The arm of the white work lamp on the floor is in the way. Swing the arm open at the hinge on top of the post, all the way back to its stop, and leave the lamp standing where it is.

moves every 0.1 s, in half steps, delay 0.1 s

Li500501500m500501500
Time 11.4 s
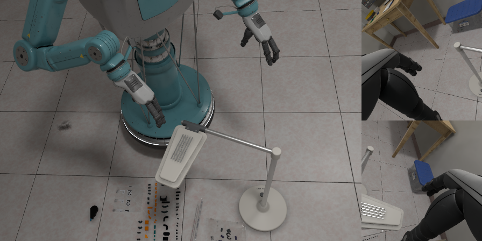C557 R456707395500600500568500426096t515488623i521606624m504606625e374683436 L542720453500600500433500574096t515512623i521394624m504394625e518698539

Lm500516500
Li501515504m500520501
Li502520504m499516502
Li503520503m499519497
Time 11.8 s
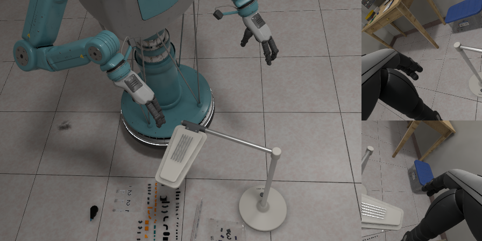C557 R456707395500600500568500426096t515488623i521606624m504606625e374683436 L542720453500600500433500574091t515512623i522402627m504410626e518698539

Li502521501m500519496
Li501520499m501519496
Li499520498m501518494
Li498520496m501517492
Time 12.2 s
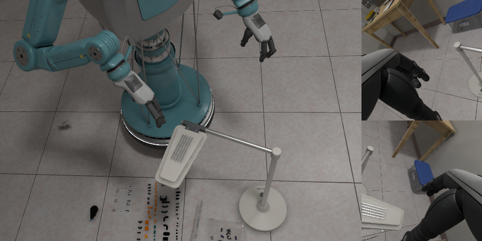C557 R456707395500600500568500426096t515488623i521606624m504606625e374683436 L542720453500600500433500574067t515512623i524430628m504432623e518698539

Li497519494m501516491
Li497518493m501515490
Li498515493m500514489
Li499511493m500513488
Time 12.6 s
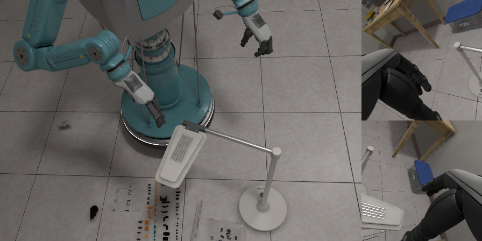C557 R456707395500600500568500426096t515488623i521606624m504606625e374683436 L542720453500600500433500574045t515512623i521453621m506452611e518698539

Ri500503499m500503500 Li499507495m499511488
Ri502510495m500517495 Li499504496m501510487
Ri502508497m500520494 Li499503495m500509486
Ri503508496m500520492 Li499503496m501507486
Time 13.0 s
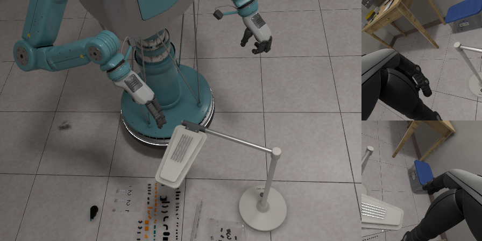C557 R456707395500600500568500426096t515488623i522610623m504616623e374683436 L542720453500600500433500574033t515512623i520463614m505467595e518698539

Ri502508496m500519490 Li500503495m500504488
Ri501508495m500516490 Li500503495m500501491
Ri501510494m501512493 Li500503495m500499493
Ri501509494m501508495 Li500502495m500498494
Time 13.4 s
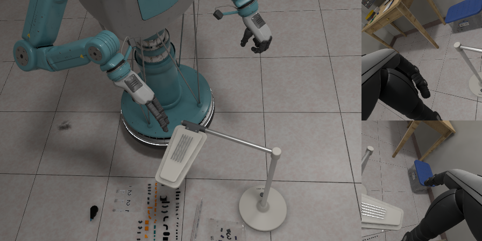C557 R456707395500600500568500426096t515488623i524620618m504639612e374683436 L542720453500600500433500574028t515512623i519467608m505472580e518698539

Ri501511492m500506496 Li500502495m500497495
Ri501509492m500506496 Li500502495m500497495
Ri501510491m500505496 Li500501495m500497495
Ri501510490m500505496 Li500501495m500497495
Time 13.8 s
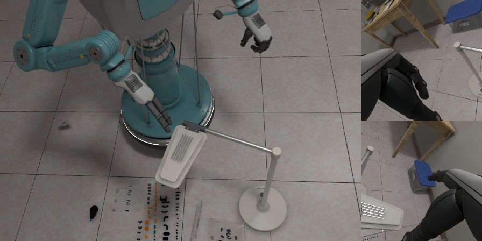C557 R456707395500600500568500426096t515488623i526632608m504648606e374683436 L542720453500600500433500574029t515512623i519469601m505468573e518698539

Ri501510490m500504496 Li500501495m500497496
Li500501494m500496496
R508502502497502499500 L501498493500504500500i500501494m500496496
R524502507492504498500 L502496483500508500500i500500494m500496496e525496487
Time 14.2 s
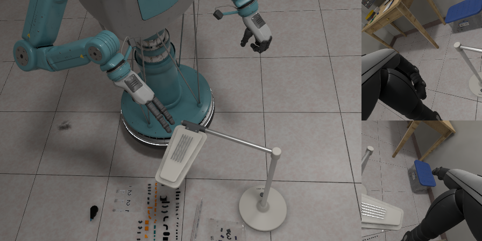C557 R456707395500600500568500426096t515488623i527643598m504653602e374683436 L542720453500600500433500574030t515512623i519471594m505464567e518698539

R549504515482506496500 L507494467503516501500i500500495m500497497e548490474
R570508521475510495500 L510492451504524503500i500500495e554484457
R584510525469514494500 L511488440504528503500i500499495e560478447
R592508528467514493500 L511486435504530503500i500499495e565470444
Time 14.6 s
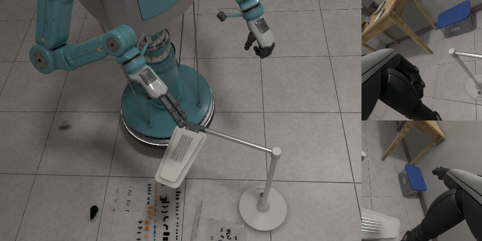C557 R468708398502599486563487423096t515488623i527643597m504653602e383689440 L543718445499600502444498583032t515512623i519471587m505460564e525696533

R595508528464514492500 L512484434505532502500i500499495e555468441
R595510528464514492500 L511486433505532504500i500499495e545466440
R593510529464514492500e577516516 L509486432505532504500i500499495e550460441
R592510528467514493500e578508476 L512486434504532503500i500498495e551454443
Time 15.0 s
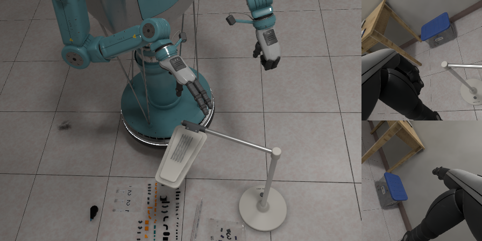C557 R488710403505592461553465423096t515488623i527643597m504653602e402697451 L545715430498600507464493593033t515512623i519469581m505460564e537689520

R585508522468512492500e577502465 L512488439504528503500i500498495e545452448
R573508522471510493500e572500486 L510488447502524504500i500498495e532458453
R555506518479508495500e559498504 L506490460501518502500i500498495
R538504511486506496500 L505494475500514500500i500497496
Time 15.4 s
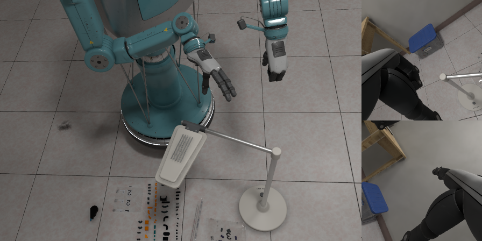C557 R505712408504581441544445429096t515488623i527643597m504653602e418698447 L548713418498599510483490598034t515512623i519467574m505460564e546679509

R521502505492502498500 L501498486500508500500i501497496
R508502502 Li501497496
Li501497496
Li500497496
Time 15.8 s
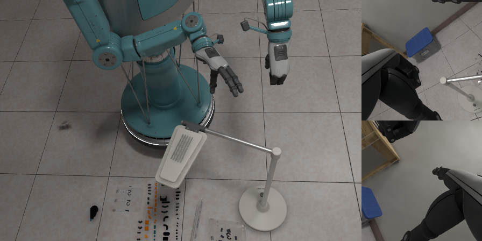C557 R509712408504577437542441431096t515488623i527643597m504653602e424698448 L548712416499599510488490599036t515512623i520463569m505460564e547677505

Li500497496
Li500497497
hold
R500508500e501508502 L500508500e501508497
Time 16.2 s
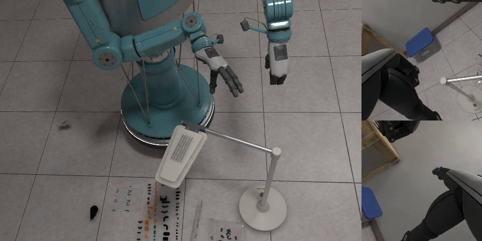C557 R509712408504577437542441431096t515488623i527643597m504653602e424698448 L548712416499599510488490599038t515512623i520459564m505460564e547677505

R500520500e502520499 L500520500e501522497
R500532500501500502500e502532499 L500532500501500502500e500538496
R499540498e501540497 L502542499e500548496
R500550500e501544497 L500552500e501554497
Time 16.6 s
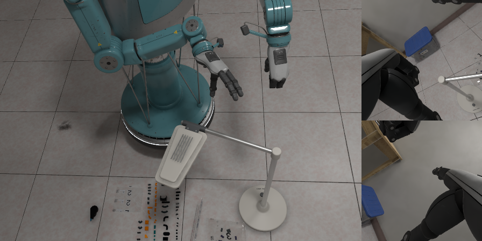C557 R509717408504578437543442431096t515488623i527643597m504653602e424702448 L548717416498599510488489599038t515512623i520459564m505460564e547681505

R500554500e499544498 L500556500e501556497
R500548500e502544499 L500548500e503552496
R500544500e501544497 L500542500e504550495
R500542500e503544496 L500542500502500499500e504550495
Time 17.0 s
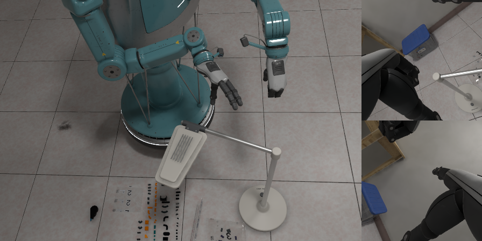C557 R509728408503578437543442431096t515488623i527643597m504653602e424711447 L548729416498599511488489599038t515512623i520459564m505460564e547693505

R500538500e503544496 L500540500e506550494
R500540500e504544498 L500540500e507550496
R500542500e504544498 L500542500e505552497
R500544500e503544496 L500544500e504552498
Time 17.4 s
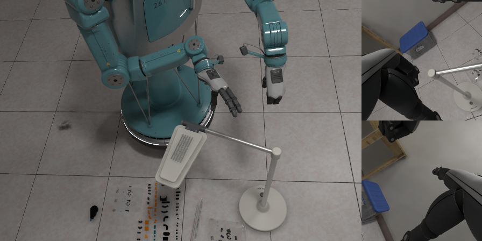C557 R509737408503578437543442431096t515488623i527643597m504653602e424720447 L548738416498599511488489599038t515512623i520459564m505460564e548704504

R500540500e503544496 L500540500e505550497
R500538500e504544498 L500538500e507550496
R500542500e504544498 L502540499e505552497
R500544500e503544496 L502544499e504552498
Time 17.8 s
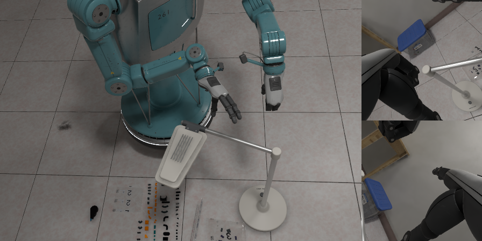C557 R509746408503578437543442431096t515488623i527643597m504653602e424730446 L548747416498599511488489599038t515512623i520459564m505460564e549715503

R500542500e503542496 L500542500e504552498
R500538500e503542496 L498536501e505550497
R500538500e503542496 L500538500e505550497
R500534500e503542496 L500534500e504550495
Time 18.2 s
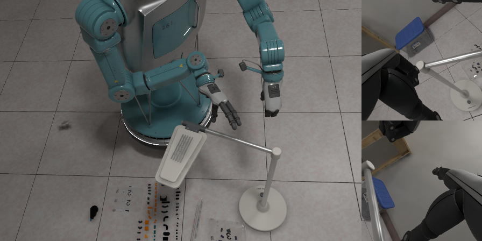C557 R509755408504578437543442431096t515488623i527643597m504653602e424739445 L548755416498599511488489599038t515512623i520459564m505460564e550726502

R500526500e504542498 L500526500e506548494
R499514498e504530498 L500514500497500499500e503534494
R500504500499502498500 L500504500
hold
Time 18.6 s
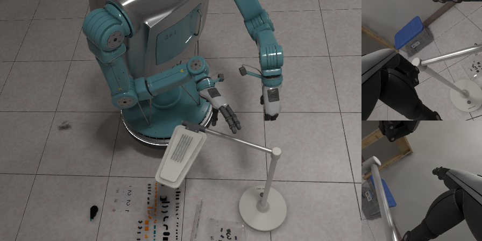C557 R509760408504578437543442431096t515488623i527643597m504653602e425747445 L548760416499599510488490599038t515512623i520459564m505460564e551736501

R500502500500500500500
L500504500
hold
R504504503 L501502493
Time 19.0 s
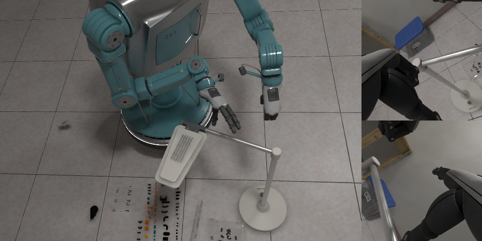C557 R509759408504578437542442431096t515488623i527643597m504653602e425747445 L548759416499599510488490599038t515512623i520459564m505460564e551736501

R515512510 L504506470e520482478
R523530517500502500500 L506512444e535464459
R519562519500504500500 L513522418502500499500e520458437
R506582515500504500500 L511526410e495464428
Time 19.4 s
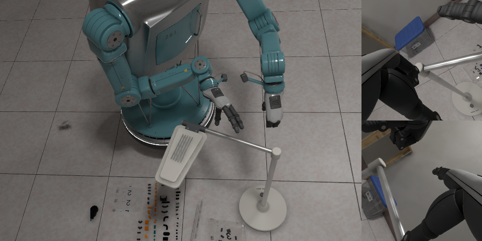C557 R512764411503577437541441430096t515488623i527643597m504653602e428747446 L549761407499599511488489599038t515512623i520459564m505460564e555732497

R485582501500504500500 L508524430
R471568493500504500500 L505520459
R471546488
R482528492502502499500
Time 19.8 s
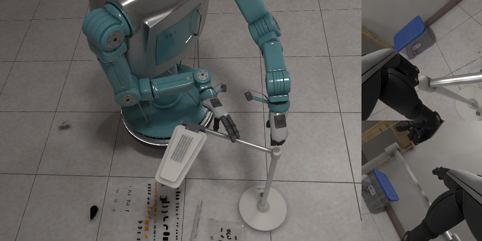C557 R509780411501577436539441429096t515488623i527643597m504653602e427747447 L551766395499599511488489599038t515512623i520459564m505460564e553726485

R491512496 L500500500
hold
hold
R497508499 L497508499
